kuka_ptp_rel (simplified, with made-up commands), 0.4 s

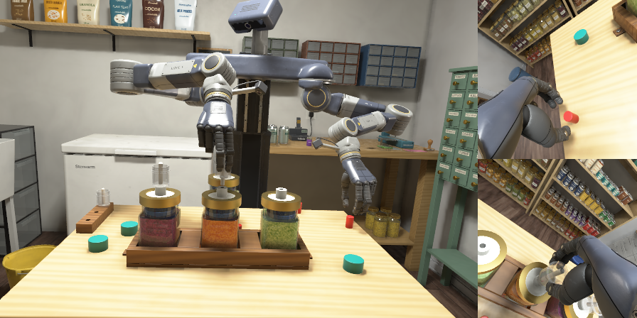R joints 36 96 -85 92 63 -73 60, 582 -123 1037, 3 1 -100, 100 0 3, 27, tips 14 24 124, 26 65 125, 8 67 125, -10 43 55, -22 42 51. L joints 79 76 -112 128 30 -70 77, 396 259 884, -1 -2 -100, -97 -24 1, 40, tips 15 -19 124, 23 -74 126, 6 -75 125, -10 -40 66, -21 -39 59. Torso joints 570. Base. Camera 1277 -132 1187, -98 6 -19, 5 100 5

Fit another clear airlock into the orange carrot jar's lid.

R: PTP_REL {A1 -0.12, A2 -2.25, A3 -1.67, A4 0.03, A5 -2.46, A6 1.37, A7 0.76}
R: GRIP(11.3)
R: SET_middle({middle_x -0.9, middle_y -0.8, middle_z -0.9})
L: PTP_REL {A1 -0.25, A2 -0.03, A3 0.11, A4 -0.25, A5 0.15, A6 -0.02, A7 -0.04}
L: GRIP(40.5)
